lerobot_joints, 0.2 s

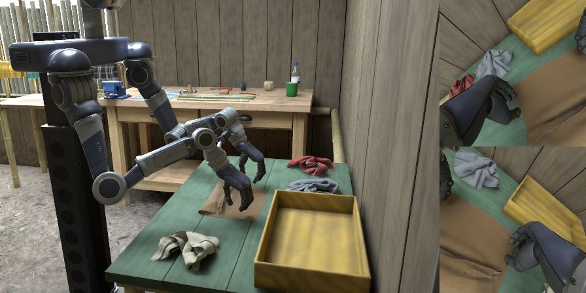R joints 24 33 -53 90 13 -80 34, 533 -93 45, -10 7 -99, 99 1 -10, 24, tips 15 27 124, 21 67 125, 4 66 125, -13 67 122, -28 69 110. L joints 21 29 -44 90 11 -81 26, 537 112 45, -10 -7 -99, -99 1 10, 23, tips 15 -28 124, 21 -66 125, 4 -66 126, -12 -67 122, -27 -69 109. Torso joints 569. Base. Camera 776 -1149 580, -26 92 -30, 97 26 -2
{"right_j1.pos": 24.0, "right_j2.pos": 32.6, "right_j3.pos": -53.3, "right_j4.pos": 89.7, "right_j5.pos": 13.3, "right_j6.pos": -80.1, "right_j7.pos": 33.6, "right_grip.pos": 25, "right_thumb_x.pos": 15.2, "right_thumb_y.pos": 27.2, "right_thumb_z.pos": 123.9, "right_index_x.pos": 21.4, "right_index_y.pos": 66.6, "right_index_z.pos": 125.3, "right_middle_x.pos": 3.9, "right_middle_y.pos": 66.2, "right_middle_z.pos": 125.1, "right_ring_x.pos": -12.7, "right_ring_y.pos": 67.2, "right_ring_z.pos": 121.8, "right_little_x.pos": -27.7, "right_little_y.pos": 69.4, "right_little_z.pos": 109.5, "left_j1.pos": 21.1, "left_j2.pos": 29.1, "left_j3.pos": -43.8, "left_j4.pos": 89.9, "left_j5.pos": 10.7, "left_j6.pos": -80.6, "left_j7.pos": 26.4, "left_grip.pos": 24, "left_thumb_x.pos": 15.1, "left_thumb_y.pos": -28.2, "left_thumb_z.pos": 124.3, "left_index_x.pos": 20.9, "left_index_y.pos": -66.2, "left_index_z.pos": 125.5, "left_middle_x.pos": 3.8, "left_middle_y.pos": -66.4, "left_middle_z.pos": 125.6, "left_ring_x.pos": -12.3, "left_ring_y.pos": -67.2, "left_ring_z.pos": 121.6, "left_little_x.pos": -27.2, "left_little_y.pos": -69.3, "left_little_z.pos": 108.8, "t1.pos": 568.7, "forward.pos": 0.0, "left.pos": 0.0, "turn_left.pos": 0.0}

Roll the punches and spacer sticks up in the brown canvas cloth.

{"right_j1.pos": 23.6, "right_j2.pos": 32.6, "right_j3.pos": -53.4, "right_j4.pos": 87.4, "right_j5.pos": 10.4, "right_j6.pos": -74.6, "right_j7.pos": 34.2, "right_grip.pos": 25, "right_thumb_x.pos": 15.3, "right_thumb_y.pos": 27.2, "right_thumb_z.pos": 123.9, "right_index_x.pos": 21.4, "right_index_y.pos": 66.6, "right_index_z.pos": 125.3, "right_middle_x.pos": 3.9, "right_middle_y.pos": 65.8, "right_middle_z.pos": 125.1, "right_ring_x.pos": -12.7, "right_ring_y.pos": 67.1, "right_ring_z.pos": 121.8, "right_little_x.pos": -27.6, "right_little_y.pos": 70.0, "right_little_z.pos": 109.5, "left_j1.pos": 21.4, "left_j2.pos": 29.4, "left_j3.pos": -45.5, "left_j4.pos": 87.5, "left_j5.pos": 8.5, "left_j6.pos": -74.2, "left_j7.pos": 28.1, "left_grip.pos": 25, "left_thumb_x.pos": 15.3, "left_thumb_y.pos": -27.2, "left_thumb_z.pos": 125.0, "left_index_x.pos": 20.9, "left_index_y.pos": -66.7, "left_index_z.pos": 125.6, "left_middle_x.pos": 3.8, "left_middle_y.pos": -66.2, "left_middle_z.pos": 125.7, "left_ring_x.pos": -12.3, "left_ring_y.pos": -67.1, "left_ring_z.pos": 121.6, "left_little_x.pos": -27.0, "left_little_y.pos": -69.3, "left_little_z.pos": 108.9, "t1.pos": 570.3, "forward.pos": -0.1, "left.pos": -0.1, "turn_left.pos": 0.0}
